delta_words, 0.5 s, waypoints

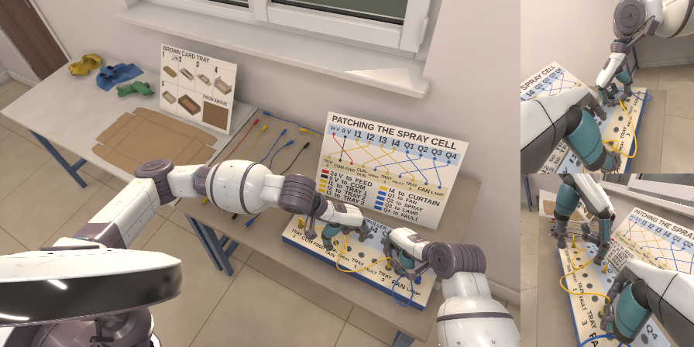R 241 999 428, -20 98 -4, -20 0 98, 0, tips 24 45 134, 28 65 136, 9 56 78. L 115 938 467, 3 99 -14, -98 0 -22, 49, tips 21 -11 153, 22 -106 155, 9 -55 93. Base. Camera 1084, -11 78 62, 99 14 0

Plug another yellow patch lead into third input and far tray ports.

R right 1 down 6 near 2 tipaway 1 tipleft 1t501504498i501496498m500500500 L right 0 open 1t500500500i500501500m500500499 B500500500
